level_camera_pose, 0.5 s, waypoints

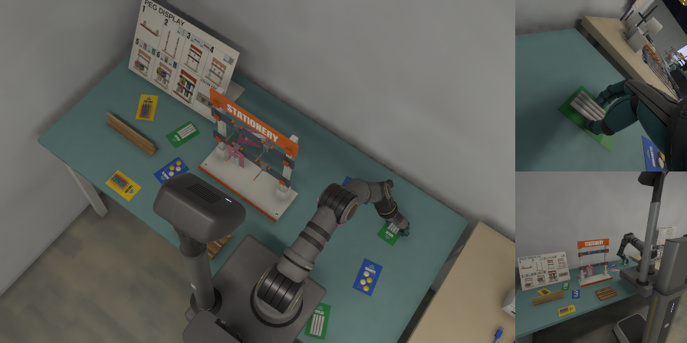R 530 1678 603, 4 100 6, 79 1 -62, 35, tips 13 16 104, 20 63 105, 5 63 105. Base. Camera 2453, 3 90 43, 100 -4 0
R633920401504600506579501438035t500500500i500500500m500500500 B500500500

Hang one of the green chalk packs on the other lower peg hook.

R632913401504600506579501438020t501512498i500493499m500493499
